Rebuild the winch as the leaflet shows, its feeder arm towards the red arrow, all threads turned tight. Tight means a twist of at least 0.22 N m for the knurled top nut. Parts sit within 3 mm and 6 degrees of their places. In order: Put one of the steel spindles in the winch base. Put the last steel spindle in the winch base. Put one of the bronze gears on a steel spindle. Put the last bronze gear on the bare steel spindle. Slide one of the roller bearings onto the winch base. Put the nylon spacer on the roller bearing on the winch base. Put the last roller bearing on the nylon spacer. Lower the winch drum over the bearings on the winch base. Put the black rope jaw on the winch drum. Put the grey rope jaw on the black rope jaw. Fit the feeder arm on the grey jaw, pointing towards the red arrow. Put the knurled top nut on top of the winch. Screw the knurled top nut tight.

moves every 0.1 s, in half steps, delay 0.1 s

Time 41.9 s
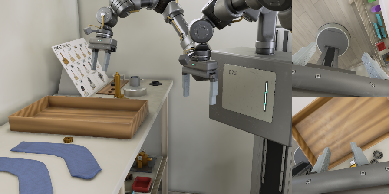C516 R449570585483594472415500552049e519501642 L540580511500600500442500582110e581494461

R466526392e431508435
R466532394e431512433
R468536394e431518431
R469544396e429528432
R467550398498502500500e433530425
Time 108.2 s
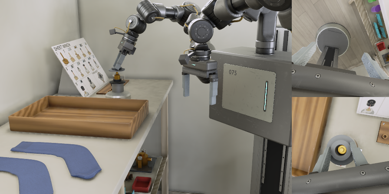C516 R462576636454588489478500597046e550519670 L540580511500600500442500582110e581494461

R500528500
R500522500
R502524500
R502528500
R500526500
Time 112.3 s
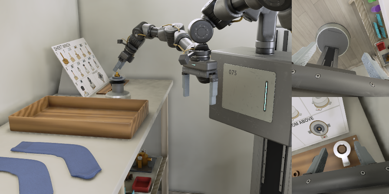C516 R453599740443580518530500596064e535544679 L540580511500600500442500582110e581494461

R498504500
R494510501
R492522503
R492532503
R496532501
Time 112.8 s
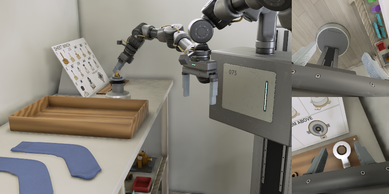C516 R452602740443580518530500596064e534547679 L540580511500600500442500582110e581494461

R498522500
R502510500
hold
hold
hold
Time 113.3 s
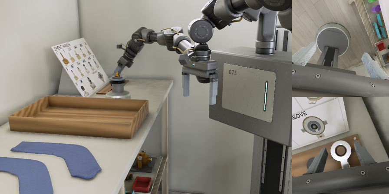C516 R452606740443580518530500596064e534549679 L540580511500600500442500582110e581494461

R500500500500500500460
R500500500500500500460
R500498500500500500460
hold
R500500498500500500460
R500500498500500502490
R502500498500500500490
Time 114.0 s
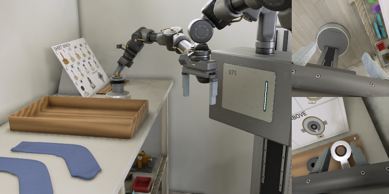C516 R452606740443580518530500595047e534549679 L540580511500600500442500582110e581494461

R502500500500500500490
hold
hold
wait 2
R500490500
R500480498
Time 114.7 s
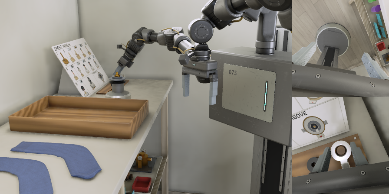C516 R452606740442580518530500596047e534549679 L540580511500600500442500582110e581494461

R502466489
R505460473e523480502
R508456442
R508460413
R512462396
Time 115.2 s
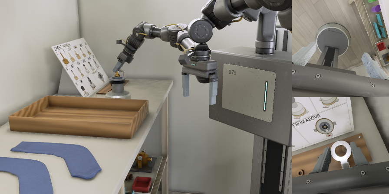C516 R453598733443580519530499595047e539545680 L540580511500600500442500582110e581494461

R513466392498498500500
R512470390
R510472390
R510472390
R512472388e520486496
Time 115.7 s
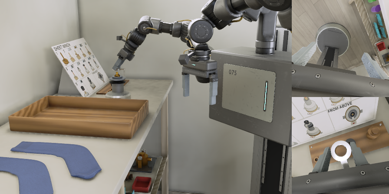C516 R456589703442579518530500596047e556539680 L540580511500600500442500582110e581494461

R512472390e509484494
R512472388e503482493
R510474390
R510474388
R512476388
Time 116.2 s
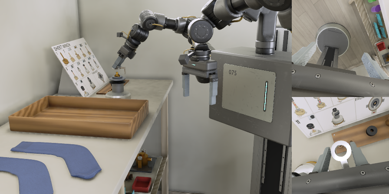C516 R458583679442579518529499596047e557536679 L540580511500600500442500582110e581494461

R512476388e482438471
R510478386e479428463
R512478386
R510482388
R510488397
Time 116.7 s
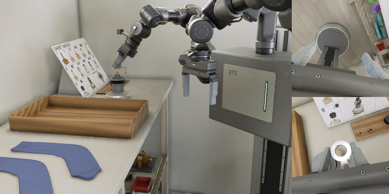C516 R461576648442579519529499596047e551519670 L540580511500600500442500582110e581494461

R508500421
R505506448
R501508473
R500504490
hold
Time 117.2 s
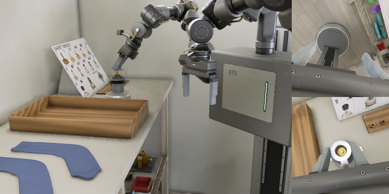C516 R462577636442580518529500596047e546514666 L540580511500600500442500582110e581494461

hold
hold
R502508500
R502518500
R502524500
R502522500
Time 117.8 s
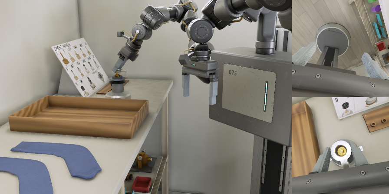C516 R462580636442580518529500596047e544515667 L540580511500600500442500582110e581494461

R500518500
R500514500
R500512500
R502508498
R502504498
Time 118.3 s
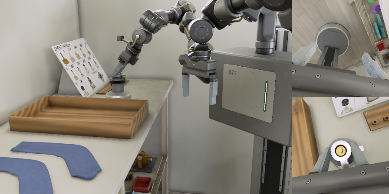C516 R462584636442580518529500596047e543517668 L540580511500600500442500582110e581494461

hold
R500500500
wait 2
R500500500500500500510
R500500500500500500507
hold
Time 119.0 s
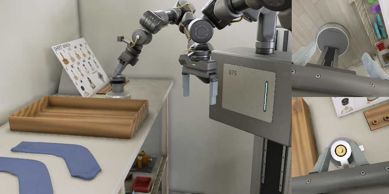C516 R462584636442580518529500596055e542517668 L540580511500600500442500582110e581494461

hold
R502490500500500500510
R502474500
R501460504500500498500
R499452514499498496500
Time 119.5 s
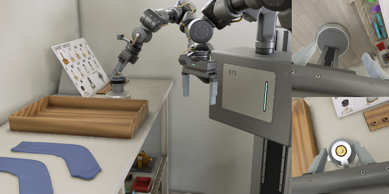C516 R462580637443580518529500596064e544515667 L540580511500600500442500582110e581494461

R495464538499490492494
R491490571497480486500
R487518598494474479500
R485536608496470476500
R485542608498470476500
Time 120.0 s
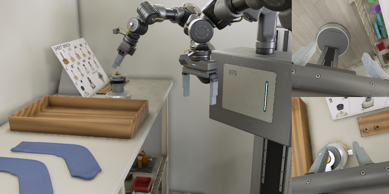C516 R461578652450587507516501599058e550521671 L540580511500600500442500582110e581494461

R487544606500468476500
R489544606502470475500
R489548608504470475500
R490552610506470475500
R489552608506470475500
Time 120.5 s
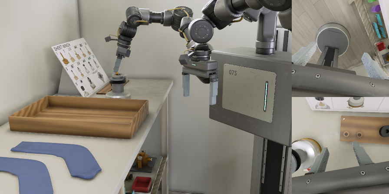C516 R457590681472596495486501599058e538524671 L540580511500600500442500582110e581494461

R488550604508470476500
R489544594508472478500
R492542587509476480500
R491542585509476482500
R490544587509476482500e398570464
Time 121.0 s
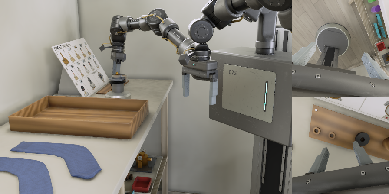C516 R455601705491599496464501593058e509530660 L540580511500600500442500582110e581494461

R492538579509480484500e425576479
R497530560508486488500e458568495
R499518537505492495500e480552504
R499508516e492526503
Re498506502
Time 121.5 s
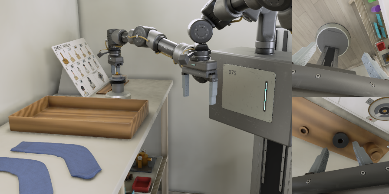C516 R454608718500600500453500588058e498544658 L540580511500600500442500582110e581494461

R500500500
hold
R500502500
R493508497
R489516494
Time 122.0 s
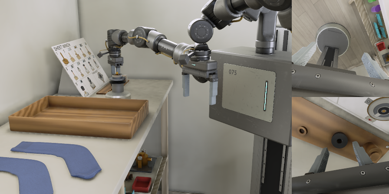C516 R454608718500600500453500588058e498544658 L540580511500600500442500582110e580494461

R491528494
R495536495
R498530498
R500518500
hold
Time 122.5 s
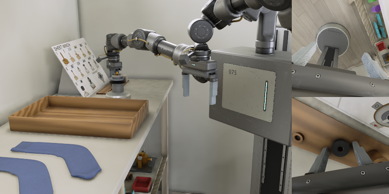C516 R452615717500600500453500588058e497547658 L540580511500600500442500582110e580494461

hold
hold
R500500500500500500460
R500500500500500500460
R500500500500500500460
R500500500500500500460
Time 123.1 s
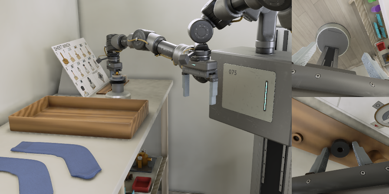C516 R452616717500600500453500588043e497548659 L540580511500600500442500582110e580494461

R502500500500500500490
R502498498500500500490
R500498498500500500490
hold
R500500500
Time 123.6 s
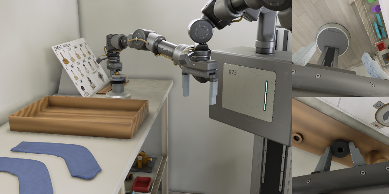C516 R452616717500600500453500588041e497547659 L540580511500600500442500582110e580494461

hold
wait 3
R502484498
R502468489500496500500
R504448467500486500500
R509438439500474500500
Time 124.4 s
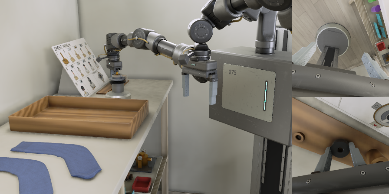C516 R452613717500600500453500588041e497545658 L540580511500600500442500582110e580494461

R514434418500466500500
R518438407500464498500
R517444403500462498500
R515448402498462498500
R515452402498462500500
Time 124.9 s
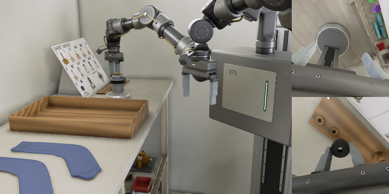C516 R455597695500600501428499569041e510515651 L540580511500600500442500582110e580494461

R514454400498462500500
R516456397498464500500
R514456398498464498500
R513458396500464498500e537456469
R514462398500464498500e536472485
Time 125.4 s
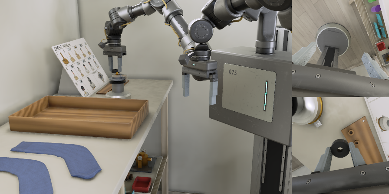C516 R459586670500600500410500543041e521499642 L540580511500600500442500582110e580494461

R515464396498462500500e535484502
R516466397498462500500e528492509
R516472397498464498500e519502515
R513478404498468498500e506512519
R509492425498476498500e498518521
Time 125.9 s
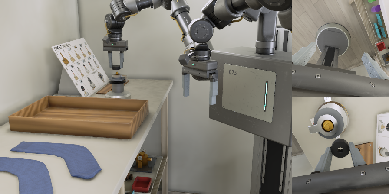C516 R463578645500600501401500513041e528498644 L540580511500600500442500582110e581494461

R505502452498486498500e493514516
R502506477
R501502492500500500500
hold
hold
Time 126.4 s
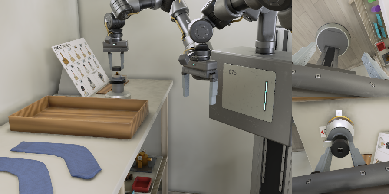C516 R464578636500600500400500504041e527499646 L540580511500600500442500582110e581494461

R500500500
R500504500
R500510500
R500514500
R500514502
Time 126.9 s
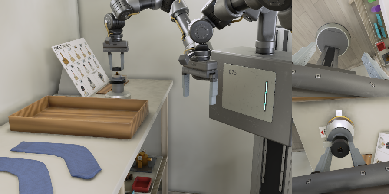C516 R464579636500600500400500504041e526500647 L540580511500600500442500582110e581494461

R500512502
R500510500
R500508498500512500500
R500504500500534500500
R500502500500562500500
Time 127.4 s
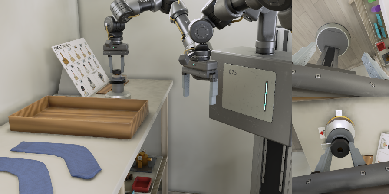C516 R464581636500600500400500509041e526502648 L540580511500600500442500582110e581494461

R500502500500592500500
R500502500500610500500e496514511
R500502500500618500500e499506504
R498502500500618500500
R498502500500618500500e500498500
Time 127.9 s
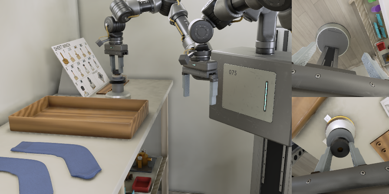C516 R464581636500600500440500580041e525504650 L540580511500600500442500582110e581494461

R498502500500618500500
R498502500500618500500e498502502
R498502500500618500500e502498498
R498502502500618500500
R498502502500616500500e501496496
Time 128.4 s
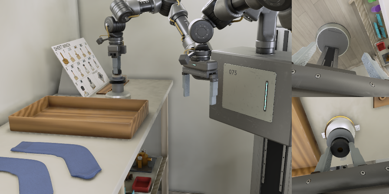C516 R464581636500600500537500593041e525504650 L540580511500600500442500582110e581494461

R498502502500616500500
R498502502500618500500e498502500
R498502502500618500500e499498496
R498502502500618500500
R498502502500618500500e498500500
